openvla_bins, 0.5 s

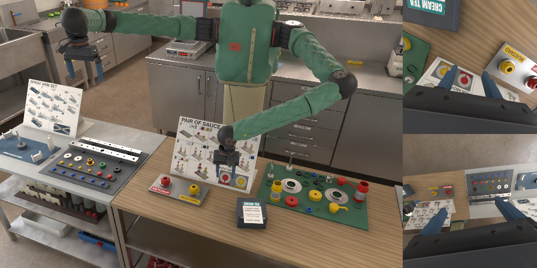R -439 -219 1166, 0 83 55, -97 -13 20, 110. L 107 183 1373, 0 84 54, -100 -6 8, 56. Base. Camera 1044, 0 -84 -55

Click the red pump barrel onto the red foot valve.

128 128 128 128 128 128 255 222 131 121 129 133 132 130 128 128 128
